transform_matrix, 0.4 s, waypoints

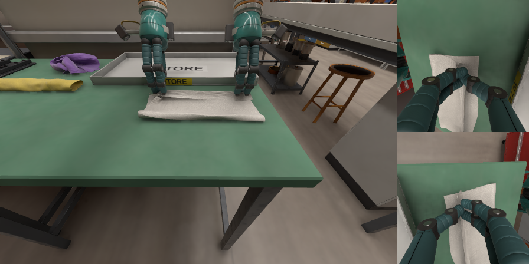R 516 -107 27, -45 -1 -89, -89 2 45, 0, tips 0 -6 146, 12 4 147, -12 3 147. L 518 94 29, -46 -1 -89, 89 -3 -46, 0, tips 0 3 145, 12 0 146, -12 -6 147. Base. Head 0 43. Camera 191 0 184, 73 0 -68, 0 -100 0
right matrix: -0.018 -0.891 -0.454 0.516 -1.000 0.023 -0.006 -0.107 0.016 0.454 -0.891 0.027; gripper: 0.000; thumb: 0.000 -0.006 0.146; index: 0.012 0.004 0.147; middle: -0.012 0.003 0.147
left matrix: 0.021 0.887 -0.462 0.518 0.999 -0.030 -0.012 0.094 -0.025 -0.461 -0.887 0.029; gripper: 0.000; thumb: 0.000 0.003 0.145; index: 0.012 0.000 0.146; middle: -0.012 -0.006 0.147
base: 0.000 0.000 0.000
head: -0.001 0.748

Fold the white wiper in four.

right matrix: -0.019 -0.892 -0.452 0.509 -1.000 0.024 -0.006 -0.107 0.016 0.452 -0.892 0.035; gripper: 0.001; thumb: 0.000 0.007 0.140; index: 0.012 -0.006 0.142; middle: -0.012 -0.007 0.143
left matrix: 0.021 0.887 -0.461 0.511 0.999 -0.029 -0.012 0.095 -0.024 -0.460 -0.887 0.037; thumb: 0.000 -0.006 0.140; index: 0.012 0.005 0.143; middle: -0.012 0.004 0.143
